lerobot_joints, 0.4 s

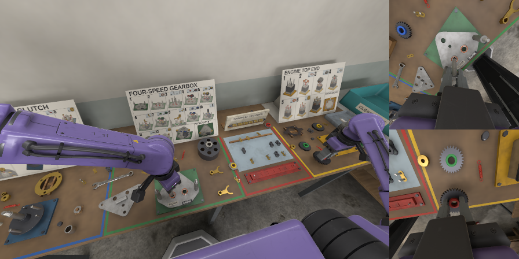R joints 148 118 48 86 -72 -124 18, 312 -678 60, 0 0 -100, -1 -100 0, 25. L joints 139 12 53 126 -39 -58 40, 324 23 130, 0 0 -100, -87 -50 0, 14. Torso joints 720. Base. Camera 126 -20 634, 64 -16 -75, -24 -97 0
{"right_j1.pos": 147.6, "right_j2.pos": 118.4, "right_j3.pos": 48.3, "right_j4.pos": 85.5, "right_j5.pos": -71.8, "right_j6.pos": -123.7, "right_j7.pos": 18.2, "right_grip.pos": 27, "left_j1.pos": 139.3, "left_j2.pos": 12.2, "left_j3.pos": 53.2, "left_j4.pos": 126.3, "left_j5.pos": -39.2, "left_j6.pos": -57.9, "left_j7.pos": 39.7, "left_grip.pos": 15, "t1.pos": 720.4, "forward.pos": 0.0, "left.pos": 0.0, "turn_left.pos": 0.0}

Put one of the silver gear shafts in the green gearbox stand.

{"right_j1.pos": 147.6, "right_j2.pos": 118.4, "right_j3.pos": 48.5, "right_j4.pos": 85.7, "right_j5.pos": -71.7, "right_j6.pos": -123.9, "right_j7.pos": 18.3, "right_grip.pos": 0, "left_j1.pos": 139.0, "left_j2.pos": 11.8, "left_j3.pos": 52.9, "left_j4.pos": 126.2, "left_j5.pos": -39.8, "left_j6.pos": -57.3, "left_j7.pos": 39.7, "left_grip.pos": 0, "t1.pos": 720.5, "forward.pos": 0.2, "left.pos": 0.0, "turn_left.pos": 0.0}
